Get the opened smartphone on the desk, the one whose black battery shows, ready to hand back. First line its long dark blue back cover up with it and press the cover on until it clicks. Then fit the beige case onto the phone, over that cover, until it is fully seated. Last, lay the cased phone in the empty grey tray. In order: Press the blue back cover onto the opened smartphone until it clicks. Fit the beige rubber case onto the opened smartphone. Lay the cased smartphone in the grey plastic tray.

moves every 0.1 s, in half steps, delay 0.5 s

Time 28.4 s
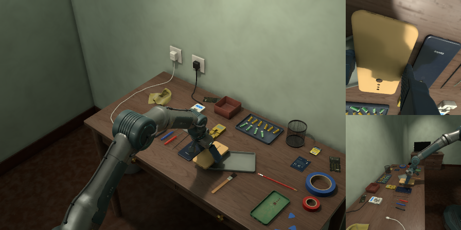C538 R515813582514593534428486568078e457705493

hold
R500496496
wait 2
R500498498
hold
R494498503502500500500
R484496514504500500500
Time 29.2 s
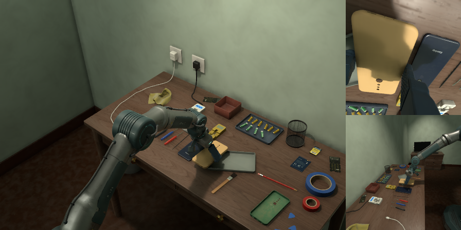C538 R515813582514593534428486568078e457705493

R468496532510500503500
R452498551515500506500
R441500559517498506500
R440500561517498506500
R452502549514498504500
R468504530508500503500
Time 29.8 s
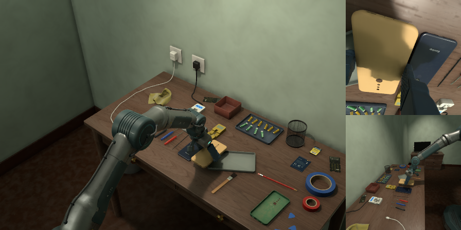C538 R511813587513592538429482568078e456705493

R484506512
R494508503
R498508500502500500500
R500502500
R502498502
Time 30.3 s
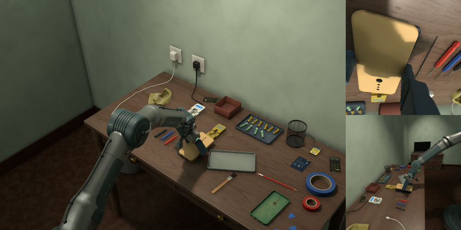C538 R499814599509588547429473565078e452707498

R502496504
R499498506498500500500
R499498506496500498500
R499500508494500497500
R499502506494500497500
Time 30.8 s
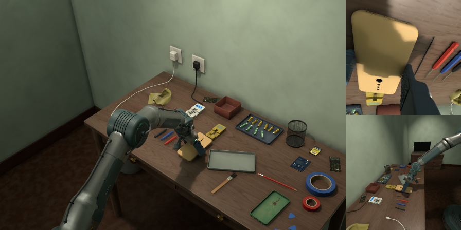C538 R499816600509587548429472565078e452709499

R499502506494500497500
R498504504494500497500
R498504504492500497500
R500506500492500497500
R500502500494500497500
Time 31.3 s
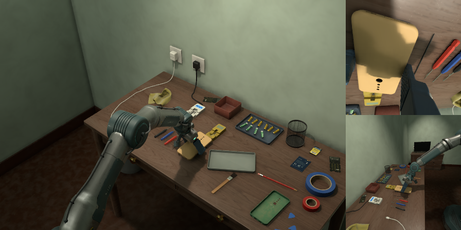C538 R499816602510589545429475566078e451711501

R500502498
hold
hold
hold
R500504498500500498500
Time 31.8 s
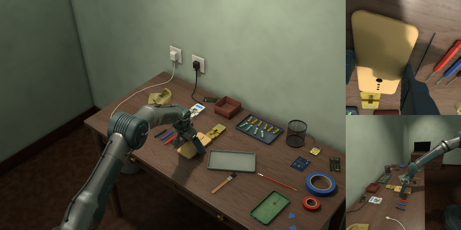C538 R498818603512591539428481567078e450715503

R498512498499500494500
R498518498499500492500
R498522498499500494500
R498530498500500496500
R498536498
R498538498
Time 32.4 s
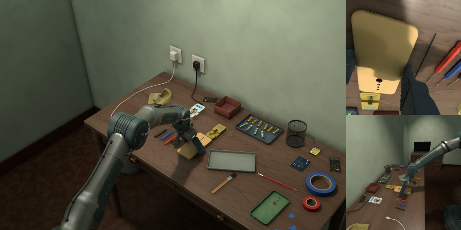C538 R499819603513591539428482567078e450716504

hold
hold
R498528498
R498516498
R498494498500500502500
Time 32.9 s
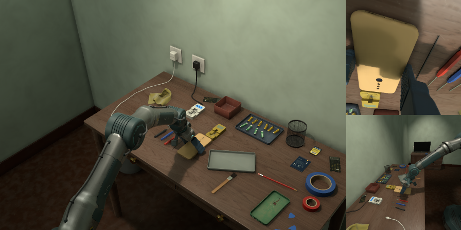C538 R498820603519591538427487567078e449716505

R500472496
R509454493500506500500
R520448486500514498500
R537464480500524498500
R553484474500534500500
R564494469500540500500
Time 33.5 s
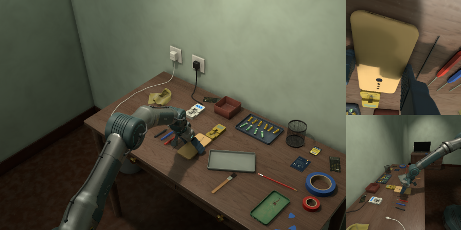C538 R499819603519591538427487568078e448715504

R566496468500540500500
R564496465500540500500
R564494465500542500500
R567496464500542498500
R567498464500540498500
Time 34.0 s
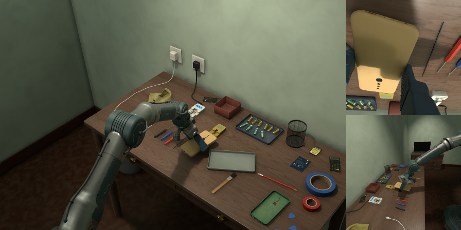C538 R507812599525591533442487580078e450713502

R567498462500540500500
R567496462500540500500
R565496461500540500500
R561496463500538500500
R546496469500530500500
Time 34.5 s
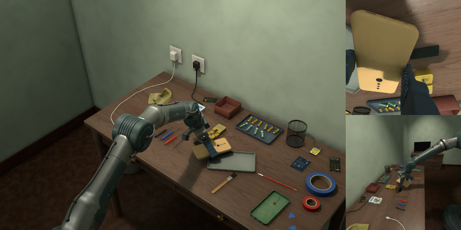C538 R526813590536591521478486597078e456718502

R531498477500520498500
R514496487
hold
R498496498
R498496498
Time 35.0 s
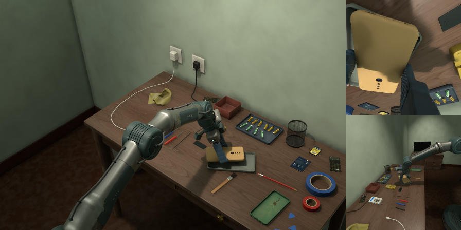C538 R541813582539592509509486599078e463727501

R500496496498500502500
R502498496496502502500
R506502497494502501500
R511510495494500501500
R511516493494500503500
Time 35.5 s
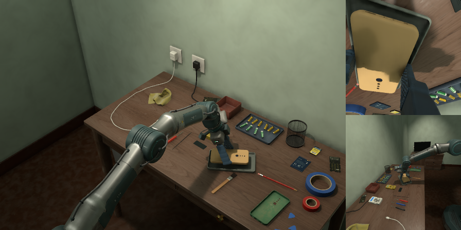C538 R544813580541591507515486598078e464728501

R507518493494500501500
R500516496
R498510498
R498506496500500500510
R498502496500500500504
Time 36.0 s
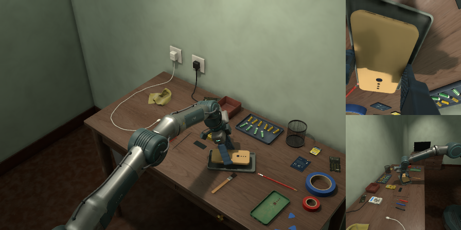C538 R546815580539592503516490598078e466736503

hold
hold
hold
hold
hold
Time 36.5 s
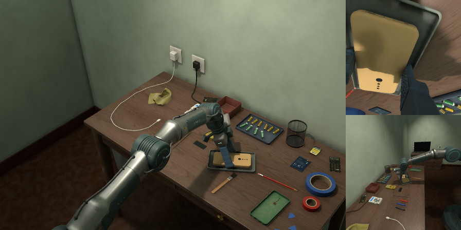C538 R547819580539592501516492598085e466740504

hold
R496496496
hold
R496496496
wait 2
R498494496
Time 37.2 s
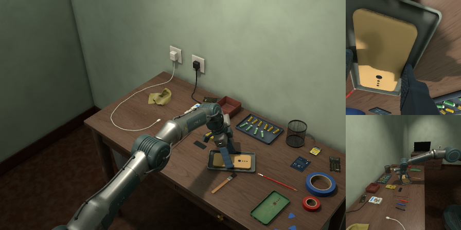C538 R547819580539592501516492598082e466740504

R498488496
R496478496
R497472494
R493468489500496502500
R492466485500490502500
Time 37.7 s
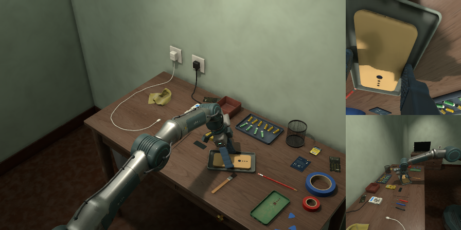C538 R546818580539592501516492598082e466740503

R486472480500480502500
R483482476500472502460
R481494474500466504500
R481498476502462504500
R481500476501460506500
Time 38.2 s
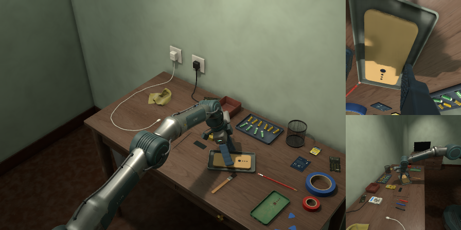C538 R546812578538593502513492599082e465732502

R479500475499460506500
R478500477500460504500
R478500477500460504500
R477500475500460504500
R477500477499460506500
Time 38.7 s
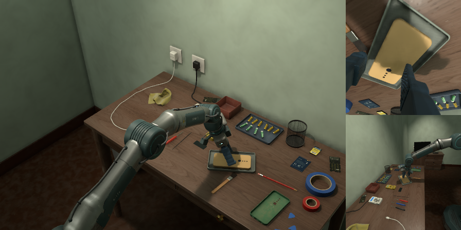C538 R541811573533593513483492598042e464716495

R478500477497460506500
R478500477498460504500
R475502475498460504500
R475500475498460504500
R477500475498460504500
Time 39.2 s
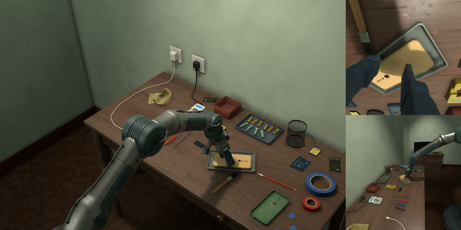C538 R535812567523595524447492584042e464707488

R477502475498460504500
R475502475498460504500
R475500475498460504500
R475500475498460504500
R475502475498460504500
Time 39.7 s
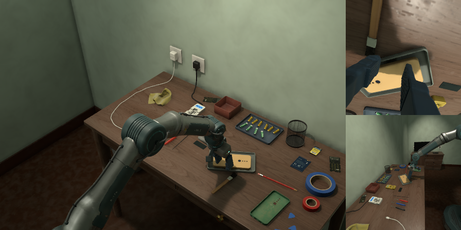C538 R530813561512595527423492563042e465703484

R477502477496462502500
R478500479496468502500
R484500484498476502500
R489498487500484500500
R495498493500492500500
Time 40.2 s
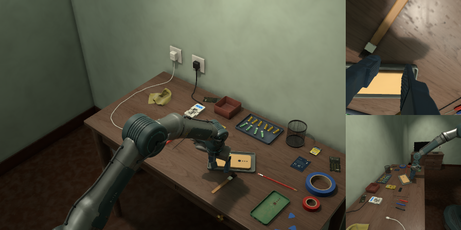C538 R524814555499596527405491529042e466701481

hold
hold
hold
hold
hold
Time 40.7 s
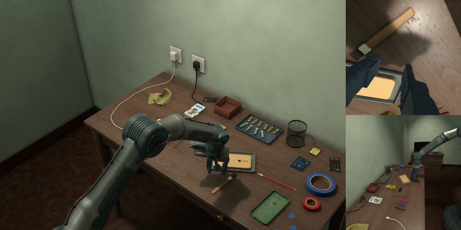C538 R521814552495597525401491514042e466700480

hold
R500496502
hold
R498498500
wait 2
R500504500
R502514500
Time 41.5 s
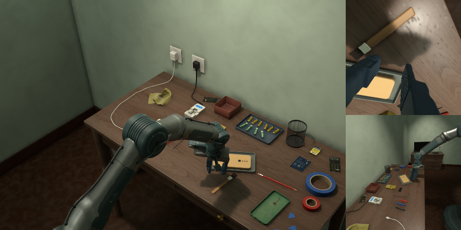C538 R521814552494597525401491514042e467700480

R504524502
R504526502500498498500
R502520504
R500510504
R499504510500502500500
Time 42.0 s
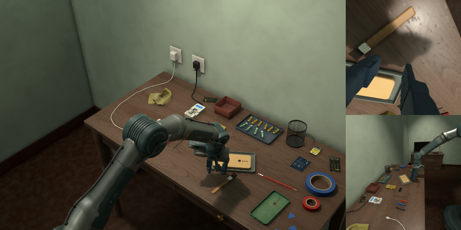C538 R521816552494597525401491514042e467701481

R500500518500506500500
R501498528500510500500
R500496534500514500500
R503496545500520500500
R504498551500524498500
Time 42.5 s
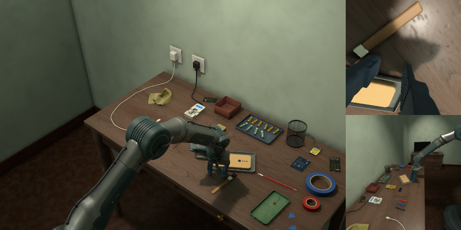C538 R522821554495597525401491513042e468705483

R510498555500526498500
R511498558500528498500
R515498558502528500500
R517498558502528500500
R522496557500528498500
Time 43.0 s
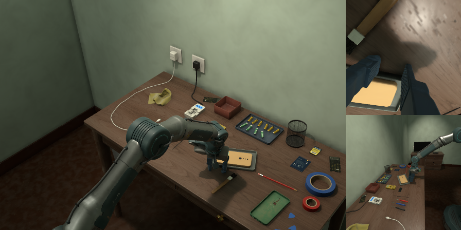C538 R523821564498597525404491528042e468710488

R524496555500526498500
R521496547502524498500
R522498539502520498500
R519498530502518498500
R515498524502514500500
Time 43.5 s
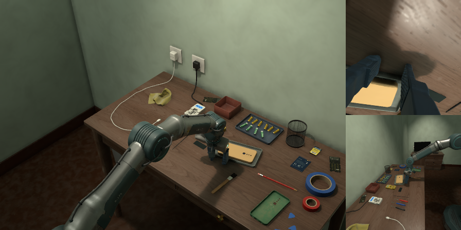C538 R527821579505597524414491551042e468722496

R510498515502510500500
R505498507
R500498502
hold
R498496498
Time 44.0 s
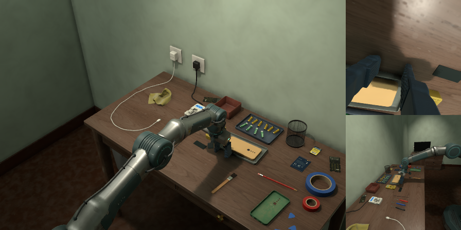C538 R533820590509597523425491566042e469737501

hold
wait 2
R498496496
hold
hold
R495494493
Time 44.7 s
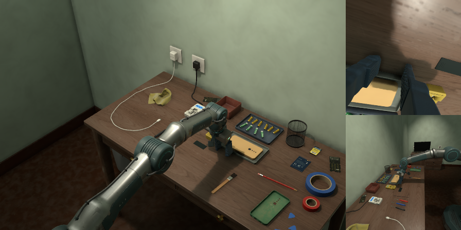C538 R533820591510597524426491566042e469741502

R489488495500500498500
R476484501503502492500
R462482512506502487540
R447484526511502477540
R442486533516502470540
R441494537515502472530
R450500532513502477500
R467510524508502485500
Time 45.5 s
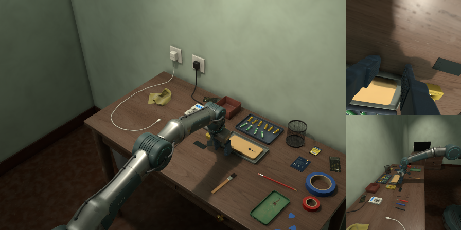C538 R530819591513596525426493567042e465730501

R480514512
R492512503
R498508498
R503504494
R509502489
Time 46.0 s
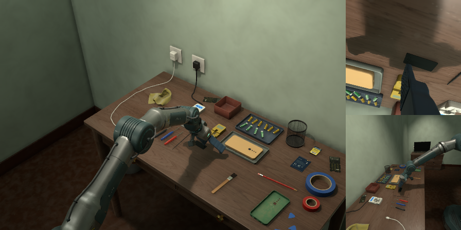C538 R517818600533588535427501568090e453718504

R525502479
R540504470
R553504462
R557502458
R557502456
